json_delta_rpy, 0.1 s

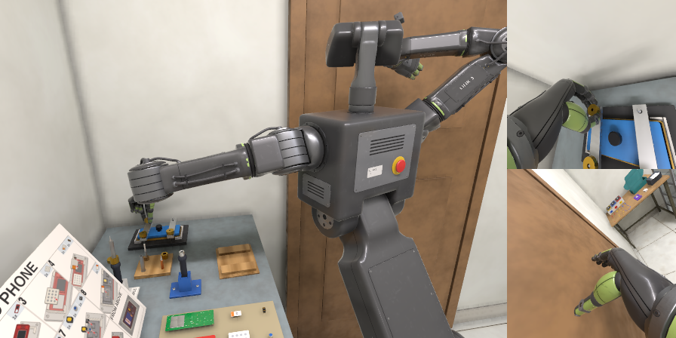R 215 -382 586, 82 -55 -14, -57 -80 -20, 96, tips 15 -12 123, 21 106 124, 4 106 125, -13 107 122, -28 104 102. L 538 488 62, -2 1 -100, -99 -14 1, 18, tips 16 -32 124, 24 -65 125, 6 -65 124, -10 -40 60, -21 -40 54. Base. Camera -529 609 578, 84 -45 -32, -48 -88 -2

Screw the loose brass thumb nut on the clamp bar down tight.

{"left": {"position": {"x": -0.3, "y": 0.1, "z": 0.9}, "rotation": {"roll": -0.4, "pitch": 0.1, "yaw": -6.3}, "grip": 0.03, "ring": {"ring_x": 0.0, "ring_y": -1.0, "ring_z": -1.5}, "little": {"little_x": -0.4, "little_y": -1.6, "little_z": -1.2}}}
